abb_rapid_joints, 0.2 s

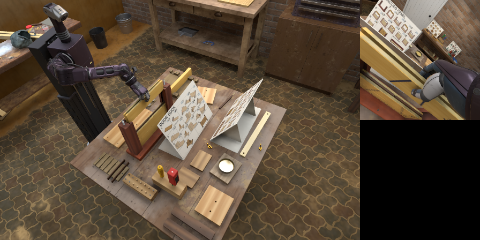R joints 117 35 -124 94 74 -61 80, 598 -156 331, 0 0 -100, 97 -25 0, 19, tips 13 23 104, 19 54 105, 6 54 105, -8 33 49, -16 30 49. Torso joints 743. Base. Camera 1153 -942 1232, -26 59 -77, 94 32 -8
MoveAbsJ [117.5,34.6,-123.5,94.1,73.7,-60.5,79.9], vmax, fine, tool0;
g_MoveTo 19.2;
Set_thumb [12.8,22.5,104.1];
Set_index [19.3,54.4,105.3];
Set_middle [5.6,54.3,105.2];
Set_ring [-8.0,33.5,49.1];
Set_little [-15.9,29.6,48.7];
Set_torso [743.1];
Set_base [0.0,0.0,0.0];

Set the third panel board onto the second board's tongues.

MoveAbsJ [116.4,34.0,-125.1,94.0,73.0,-58.9,81.2], vmax, fine, tool0;
g_MoveTo 4.7;
Set_thumb [15.8,50.2,93.0];
Set_index [17.7,39.6,99.8];
Set_middle [4.4,39.8,98.5];
Set_ring [-8.2,33.6,49.2];
Set_little [-15.1,29.6,48.9];
Set_base [-0.1,0.2,0.0];
